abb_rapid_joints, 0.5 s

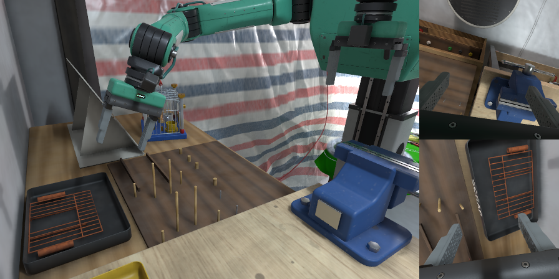R joints 78 30 -89 82 -120 72 -28, 744 -164 157, 38 -4 -92, 92 -9 38, 80. L joints 86 34 -81 142 -87 97 -72, 323 101 282, 0 0 -100, 0 100 0, 110. Torso joints 749. Base. Camera 911 373 387, -55 -74 -39, -81 59 2
T_ROB_R: MoveAbsJ [78.1,30.2,-88.8,81.8,-119.6,72.1,-28.2], vmax, fine, tool0;
T_ROB_R: g_MoveTo 80.4;
T_ROB_L: MoveAbsJ [85.8,33.9,-80.9,141.9,-86.9,97.0,-72.1], vmax, fine, tool0;
T_ROB_L: g_MoveTo 110.0;
Set_torso [748.6];
Set_base [0.0,0.0,0.0];

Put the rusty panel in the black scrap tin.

T_ROB_R: MoveAbsJ [82.1,39.8,-84.5,96.4,-102.4,87.5,-28.1], vmax, fine, tool0;
Set_base [-0.1,0.0,0.0];
